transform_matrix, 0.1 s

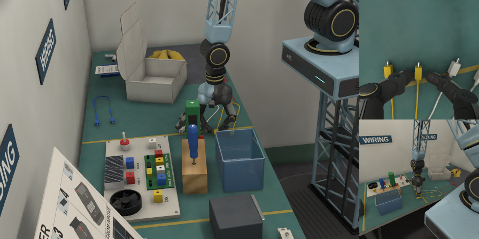R 485 17 23, 0 0 -100, 86 -51 0, 22, tips 0 -24 176, 30 125 157, 0 22 178, -30 125 157. Base. Camera 1009 1405 893, -24 -84 -49, -95 30 -5
matrix: 0.511 0.860 0.001 0.485 0.860 -0.511 0.004 0.017 0.004 -0.001 -1.000 0.023; gripper: 0.022; thumb: 0.000 -0.024 0.176; index: 0.030 0.125 0.157; middle: 0.000 0.022 0.178; ring: -0.030 0.125 0.157
base: 0.000 0.000 0.000

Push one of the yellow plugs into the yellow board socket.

matrix: 0.510 0.860 0.005 0.484 0.860 -0.510 0.002 0.015 0.004 0.004 -1.000 0.023; index: 0.030 0.124 0.157; middle: 0.000 0.022 0.179; ring: -0.030 0.124 0.157
